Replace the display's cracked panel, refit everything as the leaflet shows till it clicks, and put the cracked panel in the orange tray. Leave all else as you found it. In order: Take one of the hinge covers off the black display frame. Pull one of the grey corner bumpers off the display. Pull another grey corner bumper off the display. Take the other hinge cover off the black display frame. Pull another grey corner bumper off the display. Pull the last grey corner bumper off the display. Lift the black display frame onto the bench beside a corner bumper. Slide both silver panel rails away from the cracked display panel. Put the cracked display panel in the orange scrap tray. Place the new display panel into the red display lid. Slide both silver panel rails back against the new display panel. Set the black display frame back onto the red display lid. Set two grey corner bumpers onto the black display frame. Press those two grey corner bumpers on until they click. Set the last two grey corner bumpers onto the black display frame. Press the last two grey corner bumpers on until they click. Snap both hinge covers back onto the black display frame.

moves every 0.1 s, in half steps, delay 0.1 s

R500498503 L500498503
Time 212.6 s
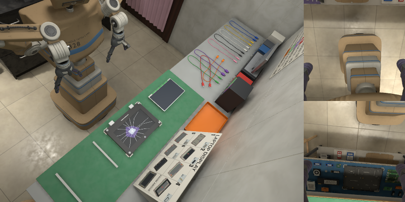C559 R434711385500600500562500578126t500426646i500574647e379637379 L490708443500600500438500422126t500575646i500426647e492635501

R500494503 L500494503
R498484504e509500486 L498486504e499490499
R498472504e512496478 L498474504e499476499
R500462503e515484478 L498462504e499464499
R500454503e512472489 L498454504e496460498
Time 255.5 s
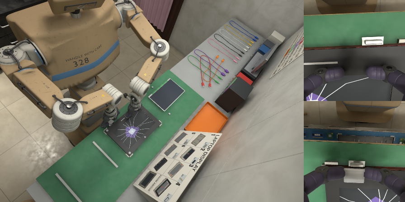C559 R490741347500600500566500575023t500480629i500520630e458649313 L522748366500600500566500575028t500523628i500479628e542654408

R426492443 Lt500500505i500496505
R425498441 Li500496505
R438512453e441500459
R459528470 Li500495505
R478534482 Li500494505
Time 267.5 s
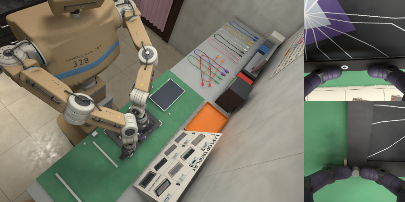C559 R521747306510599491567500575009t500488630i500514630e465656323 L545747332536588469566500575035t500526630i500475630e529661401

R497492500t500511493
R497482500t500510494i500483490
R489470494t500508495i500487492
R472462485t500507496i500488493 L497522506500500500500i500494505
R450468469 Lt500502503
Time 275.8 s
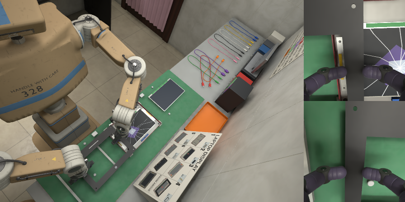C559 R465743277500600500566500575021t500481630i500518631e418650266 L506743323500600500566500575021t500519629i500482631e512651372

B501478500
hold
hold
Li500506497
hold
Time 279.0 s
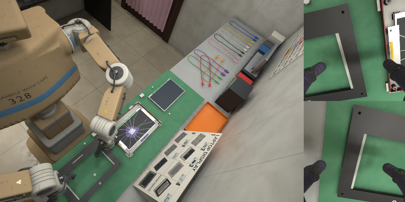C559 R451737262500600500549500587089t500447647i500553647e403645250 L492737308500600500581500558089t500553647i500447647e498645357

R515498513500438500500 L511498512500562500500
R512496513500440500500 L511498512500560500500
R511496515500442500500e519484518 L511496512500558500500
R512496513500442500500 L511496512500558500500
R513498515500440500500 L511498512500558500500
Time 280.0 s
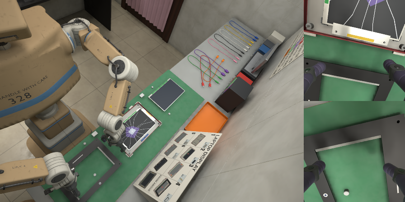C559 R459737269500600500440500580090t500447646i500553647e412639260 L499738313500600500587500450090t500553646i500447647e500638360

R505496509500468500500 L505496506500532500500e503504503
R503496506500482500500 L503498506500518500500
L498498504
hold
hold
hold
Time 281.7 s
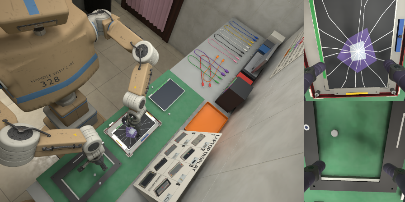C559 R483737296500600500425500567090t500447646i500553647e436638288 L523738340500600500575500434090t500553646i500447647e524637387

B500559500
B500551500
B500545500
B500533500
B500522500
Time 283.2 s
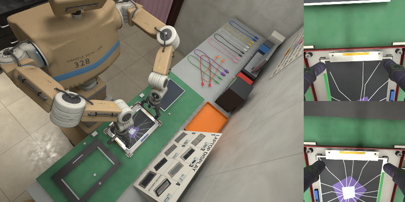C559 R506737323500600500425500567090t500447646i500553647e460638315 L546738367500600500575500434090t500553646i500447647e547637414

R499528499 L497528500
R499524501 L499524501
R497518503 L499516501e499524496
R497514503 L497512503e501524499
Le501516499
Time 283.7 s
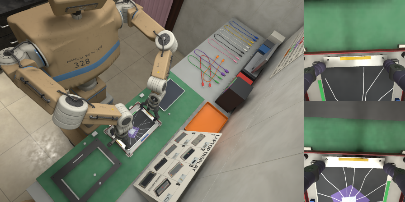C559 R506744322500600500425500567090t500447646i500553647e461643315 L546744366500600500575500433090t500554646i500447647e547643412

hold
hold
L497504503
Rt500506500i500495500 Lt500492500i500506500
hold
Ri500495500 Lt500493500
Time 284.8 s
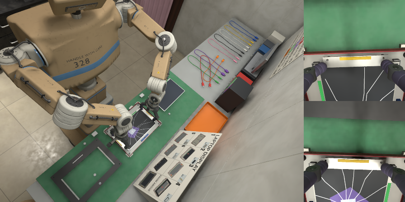C559 R506745322500600500425500567081t500451646i500549646e461644315 L546745366499600500575500434084t500549646i500449646e547644413

Rt500500501i500498501
Rt500505500i500493501 Lt500499500i500502500
Rt500508500i500488501 Lt500495501i500507501
Lt500492500i500512500
R497498503 L500502503
R497490503t500507500i500487500 L498492504t500493500i500512500
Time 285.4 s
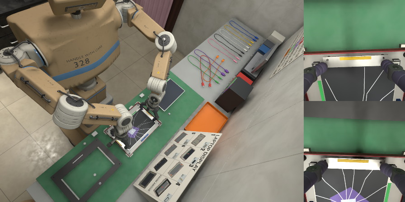C559 R506745322500600500426499567080t500451646i500548646e461644315 L546745366499600500575500434081t500549646i500451646e547644413

R496478498t500508500 L501482507
R485470487 L511472517
R470470476 L521470532
R461486466 L532486544
R461506463 L536506546
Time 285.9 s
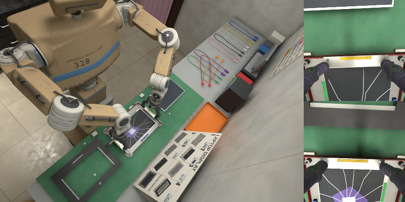C559 R503740319500600500426500567080t500450646i500547647e457640311 L549740370500600500575500434080t500550646i500452646e550640417

R474520475 L524518529
R490524492 L505524512
R494522500 L500522506
R497516503e503526500 L497518503
hold
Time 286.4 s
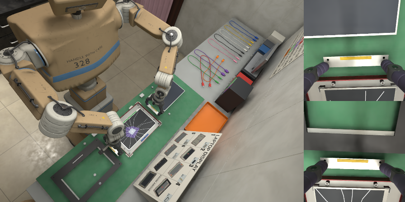C559 R498745313500600500425500567080t500450646i500547647e453642307 L554745376500600500575500434080t500550646i500452646e554643421

R499500501 L499500501
R499498501
hold
Rt500506500i500491500 Lt500494500i500508500
R499498501t500502500i500497500 L497498503t500498500i500503500
R499500501t500499500i500501500 L497500503t500501500i500499500
R497498503t500496500i500503500 Lt500504500i500496500e501512499
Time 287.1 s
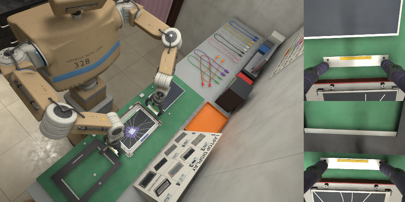C559 R498746313500600500425500567080t500450646i500547647e453645307 L554747376500600500575500434081t500550646i500452646e554644421

Rt500495500i500506500 L499498501t500505500i500495500
R499494501t500497500i500505500 L499496501
R499492501 L499492501t500503500i500496500
R499482501 L499476501i500498500
R499472501 L494458500t500499500
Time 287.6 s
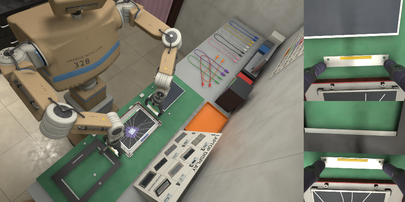C559 R498746313500600500425500567089t500446646i500552647e453644307 L554746376500600500575500434090t500554646i500448646e555645421

R508466500 L480454483494500505500t500499500
R523468498 L466462463488500511500
R541480495 L454476447485500513500
R556490493 L445486437482500516500
R556496493 L441492435481500518500
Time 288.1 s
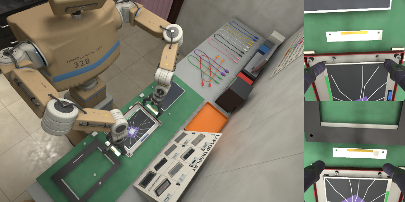C559 R503739312500600500426500567090t500446646i500553647e456641310 L547737368493600493575500434090t500554646i500447646e554641421

R550498495 L443494438481500518500
R537498496 L453494448482500513500
R526496498 L466494466487500509500
L481494482
R501498501
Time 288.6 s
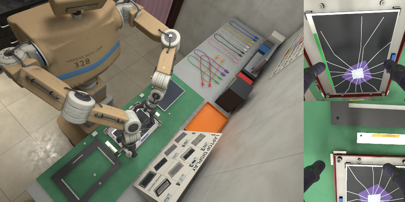C559 R516739310499600501425499567090t500446646i500553647e466646322 L534736352480596478575500433090t500554646i500447646e552645418

R497498503499498499500
hold
R496496501
hold
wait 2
R494496503
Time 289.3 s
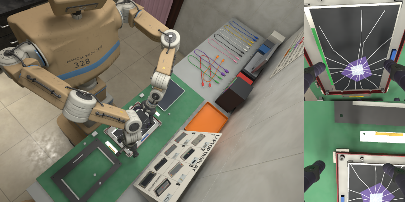C559 R517739310500600500425500566090t500446646i500553647e466646322 L533736351480595477575500434090t500554646i500447646e552646418

hold
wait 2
Lt500502500i500497500
Lt500515498i500485498
Lt500533491i500467492
Lt500540484i500458485
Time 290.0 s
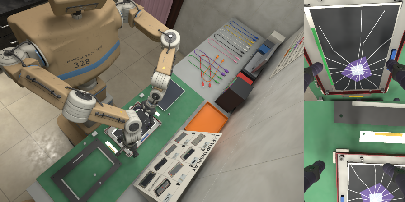C559 R517739310500600500425500566090t500446646i500553647e466646322 L533736351480595477575500434107t500563645i500439646e552646418

Lt500532483i500465484
Li500480488
Lt500509493
Lt500505495
Lt500501498
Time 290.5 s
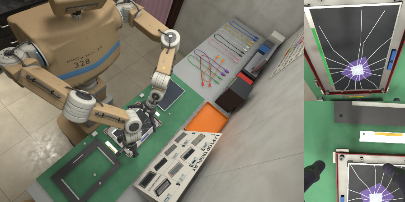C559 R517739310500600500425500566090t500446646i500553647e466646322 L533736351480595477575500434126t500601627i500398629e552646418

R494502503 L496498498t500493505i500508504
R494518503 L486502488t500488509i500513508
R496530501500502500500e508538515 L478506479t500488510i500512508
R496530501e509540516 L476506476t500498502i500501501
R496522504e508534515 L480506481t500496503i500507504
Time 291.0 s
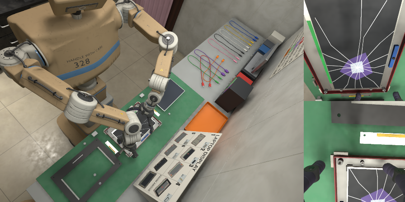C559 R517744310500600500425500567090t500446646i500553647e467650323 L531737348480595477575500433126t500590636i500409636e550647415

R498510507 L488502490t500495504
R502500511 Lt500496502i500508504
R504498513 Lt500495503i500510505
R504498513 Lt500498501i500501501
Lt500496503i500503502
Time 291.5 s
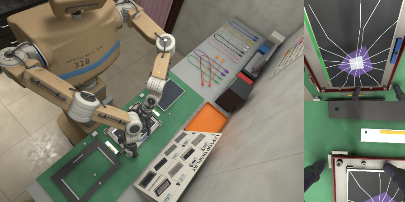C559 R518746311500600500425500567090t500446646i500553646e468654326 L529738346480595477575500434126t500585639i500419641e547648413

R500496508 L497498503t500502499i500496498
R500490508 L494504500t500498501i500503502
R500484508 L494510497t500502499i500497499
R500476508 L494512497
R500468508 L493514498
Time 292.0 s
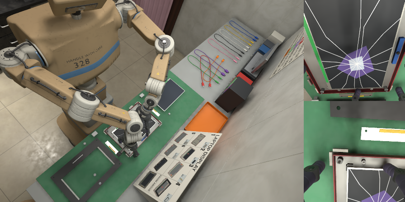C559 R518745312500600499425500566090t500446646i500553647e468653326 L528740344480595477575500433126t500584640i500417641e546649412

R500464508 L496514501
R501464510 L499516501
R501464510 L500514503
R499468511 L498512504
hold
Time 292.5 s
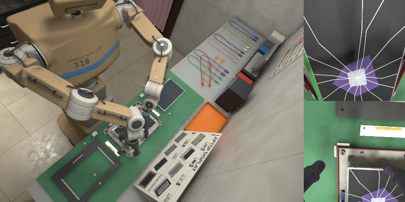C559 R519736312500600499425500566090t500446646i500553647e468647325 L527744344480595477575500433126t500585639i500415640e544652410

R500492508
hold
hold
R498496507 L501498504
Lt500498501i500502501
Lt500494504i500505504
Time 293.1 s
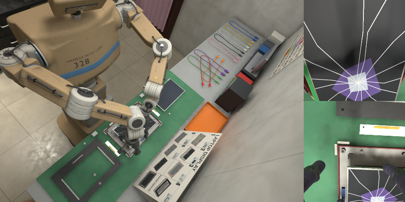C559 R519735312500600500425500566090t500446646i500553647e468646325 L527745344480595477575500433126t500585639i500415640e544653410

hold
Li500506503
Lt500496502i500502501
Lt500499500i500508503
Lt500496501i500513505
Lt500493503i500519507
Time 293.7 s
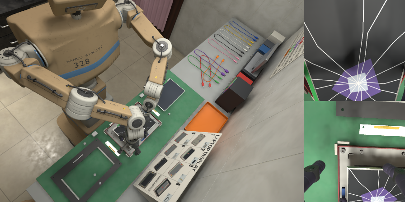C559 R519735312500600500425500566090t500446646i500553647e468646325 L527745344480595477575500434126t500580643i500418643e544653410

L500496503i500516506
R494496503
R486496494i500501500
R481494485 L499490501t500492503
R481492485 L499482501i500514505
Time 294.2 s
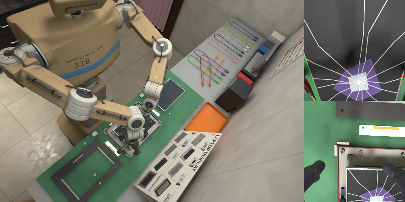C559 R518735312500600500425500566090t500446646i500553647e467645323 L527745344480595477575500434126t500580643i500421644e544653410

R479490486 L499476501504500496500
R474490486 L497474503509500492500
R467488487501500499500 L496472501513500488500
R458488492 L496472501515500487500
R453488502503500497500 L510476520513500488500
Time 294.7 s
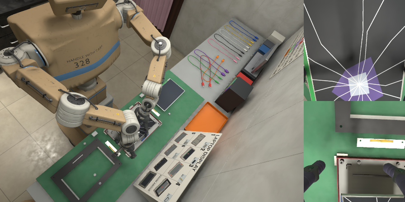C559 R512733307500600500425500567090t500446646i500553647e461642315 L527740344485597483575500434126t500579643i500422644e540648407

R454490515 L533482551510500491500
R455490522504500499500 L555488575506500495500
R458490525506500497500 L564494588
R455490525 L564496591
R454492523503500497500 L562496589
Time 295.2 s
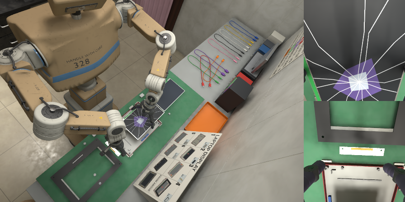C559 R500731310503600503425501567090t500446646i500553647e448639303 L538736358492599490575499434126t500579643i500422644e549643414

R454492523506500497500 L565496589e550484573
R454492523506500497500 L565496589
R456492523504500499500 L562498589
R456494523504500499500 L565498592503500500500i500512505
R456492523506500497500 L565496589
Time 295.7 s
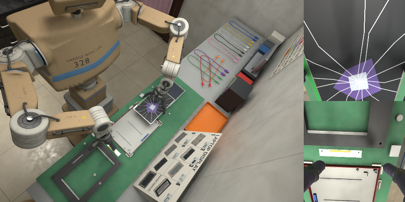C559 R488729316506600506425501567090t500446646i500553647e437638296 L555736382492599490575499434126t500579643i500422644e563639437

R455492522 L565496589
R461492519503500497500 L563496586
R467494517503500497500 L565496589
R474496513 L556498579e507510561
R481496509503500500500 L541498560
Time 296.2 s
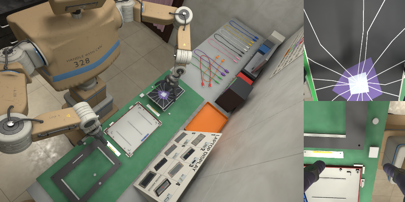C559 R478728321509599509426501567090t500446646i500553647e428638292 L574736406492599490575500434126t500579643i500421644e569639459

R487496506 L524496535
Re501494501
L499496501
L497496500
hold
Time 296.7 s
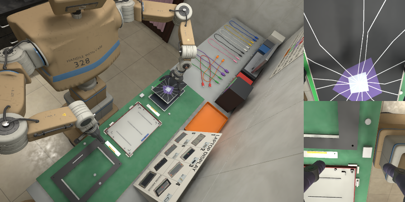C559 R476728323509599510426500567090t500446646i500553647e426638291 L580736414492599491575500434126t500579643i500421644e569640466

hold
R497498500
hold
hold
B500501499
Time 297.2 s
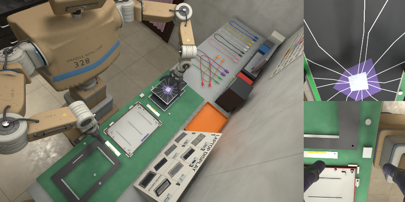C559 R476728323509599510426500567090t500446646i500553647e426638291 L580736414492599491575500434126t500579643i500421644e569640466

B497503493
R499498501 B493506483
Lt500491503i500511504 B488510472
B484513462
B480517451
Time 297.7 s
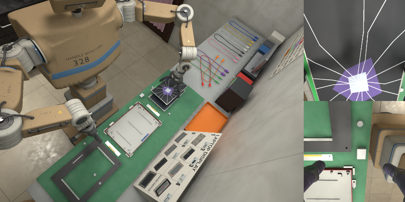C559 R471728325510599510429500570090t500446646i500553647e419638296 L579736411491599491572500430126t500579643i500421644e571640464

B478520443
B475523435
B472526429
B471527427
B470528423
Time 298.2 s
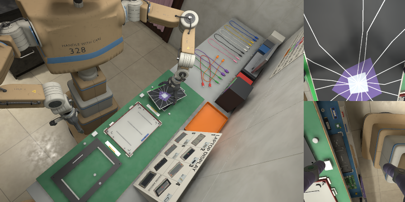C559 R448728339512599507447500585090t500446646i500553647e392638323 L574736399490599494554500416126t500578643i500420644e577640452

B469529420
B469529423
B470527426
B472526430
B476523437
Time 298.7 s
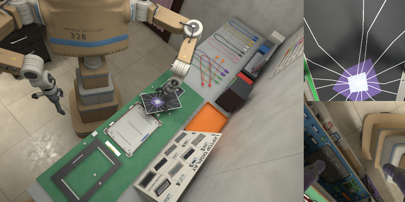C559 R424728367513599503476500597090t500446646i500553647e364638373 L562736384488599497525500403126t500578643i500420644e582640431

B478520444
B481517453
B485514462
B489509473
B493505484
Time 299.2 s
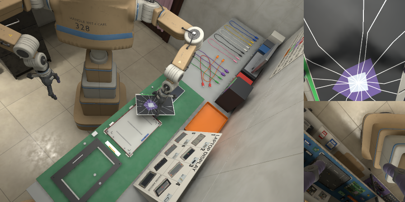C559 R415728385514599501493500600090t500446646i500553647e357638396 L554736378488599499508500400126t500578643i500420644e581640422

B497503493
B497504491
B494507482
B490511471
B487515460
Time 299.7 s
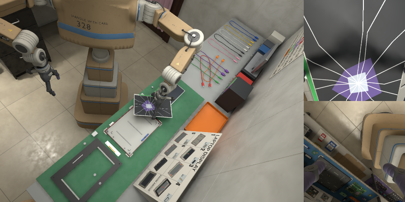C559 R412728391514599500500500600090t500446646i500553647e355638410 L550737375488599500502500400126t500578643i500420644e581640418

B484519450
B480523441
B478525435
B477528428
B476529425
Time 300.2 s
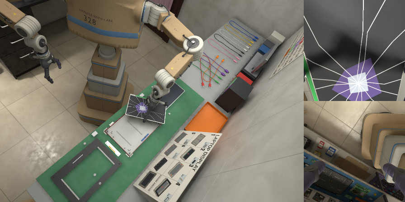C559 R408728411514599497518500598090t500446646i500553647e355638437 L540736369488599502483500402126t500578643i500420644e579640406

B475530423
B474531421
B474530422
B475529426
B477528430
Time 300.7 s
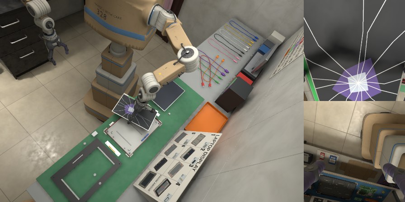C559 R409728445512599493549500587090t500446646i500553647e369638490 L521736364489599506452500412126t500578643i500420644e568640384

B480524437
B481522443
B484519452
B487514463
B491510473
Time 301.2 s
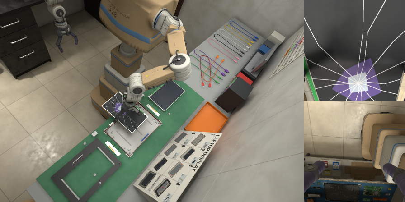C559 R416728466510599491566500575090t500446646i500553647e385638518 L509736363491599508435500424126t500578643i500420644e559640374

B495506485
hold
hold
hold
hold
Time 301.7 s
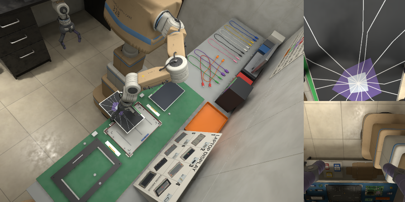C559 R417728470510599491569500572090t500446646i500553647e388638521 L506737363491599509432500427126t500578643i500420644e558640373

hold
Rt500494500i500505500
Rt500480497i500521497
Rt500464489i500537490
Rt500462483i500541483
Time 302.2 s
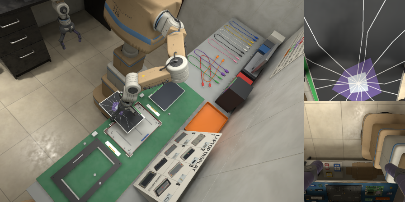C559 R418728470510599491569500572104t500439646i500559647e388638521 L506736363491599508432500427126t500578643i500420644e558640373

Rt500472484i500530484
Ri500516489
hold
Rt500495494
Rt500499498
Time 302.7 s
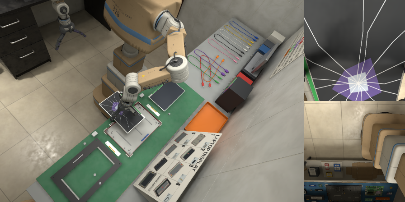C559 R417728470510599491569500572126t500399628i500601630e388638521 L506736363491599508432500427126t500578643i500420644e558640373

R501498501t500509507i500489506 L507496505500496500500
R501498499t500512510i500487509 L525496510500488500500
R503498497t500511509i500487508 L547496516500480500500
R503498494t500502501i500498501 L567496520500472500500
R505498493t500506504i500492504 L578496523500466500500
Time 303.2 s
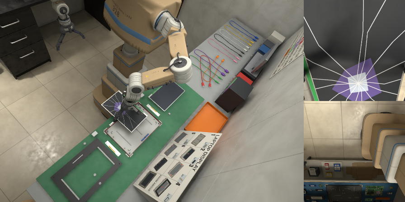C559 R418728469510599491569500573126t500409635i500590637e388638520 L511736365490599508438500421126t500578643i500420644e564640373

R505498493t500504503i500496502 L578496523500464500500
R503498492t500503503i500496503 L580496525500464500500
R503500489t500499500i500501500 L581496524501464499500
R503500489t500503501i500496502 L578496523501466499500
R503498486t500502501i500499500 L578496523501464499500
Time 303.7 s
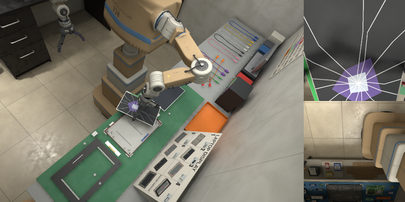C559 R419728466510599491569500572126t500413638i500585640e389638517 L532736370488599504468500405126t500578643i500420644e589644378

R503498486t500505503i500494503 L578496523501464499500
R503500486t500507503i500491504 L578496523500466497500
R505500485t500507504i500490505 L578496526500466497500
R506500483t500497499i500505498 L577496525500464500500
R506500483 L577498525500464500500e561512567
